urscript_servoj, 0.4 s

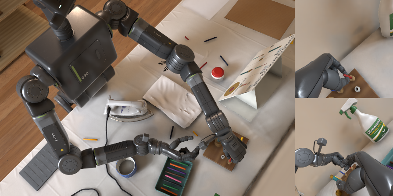R joints 35 20 -70 83 111 30 21, 543 59 119, 40 92 0, 92 -40 -1, 35, tips 15 22 124, 24 72 125, 6 72 125, -10 40 66, -22 39 60. L joints 66 11 -65 44 42 -51 30, 692 117 62, 0 0 -100, -100 10 0, 0, tips 15 -36 124, 16 -55 125, 6 -44 69, -10 -41 62, -21 -40 55. Torso joints 302. Base. Camera 794 -282 1270, -41 29 -86, 75 65 -14
servoj([0.6163, 0.3567, -1.2161, 1.4516, 1.9375, 0.5206, 0.3622]) # right
rq_move(161) # right
set_thumb([0.015, 0.022, 0.124]) # right
set_index([0.024, 0.072, 0.125]) # right
set_middle([0.006, 0.072, 0.125]) # right
set_ring([-0.010, 0.040, 0.066]) # right
set_little([-0.022, 0.039, 0.060]) # right
servoj([1.1557, 0.2003, -1.1365, 0.7686, 0.7253, -0.8893, 0.5196]) # left
rq_move(255) # left
set_thumb([0.015, -0.036, 0.124]) # left
set_index([0.016, -0.055, 0.125]) # left
set_middle([0.006, -0.044, 0.069]) # left
set_ring([-0.010, -0.041, 0.062]) # left
set_little([-0.021, -0.040, 0.055]) # left
set_torso([0.302])
set_base([0.000, 0.000, 0.0000])

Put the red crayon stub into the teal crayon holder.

set_thumb([0.015, 0.021, 0.124]) # right
set_ring([-0.009, 0.040, 0.066]) # right
set_little([-0.021, 0.040, 0.060]) # right
servoj([1.2195, 0.2504, -1.1549, 0.8816, 0.7653, -0.9910, 0.5529]) # left
rq_move(253) # left
set_thumb([0.016, -0.041, 0.123]) # left
set_index([0.016, -0.051, 0.124]) # left
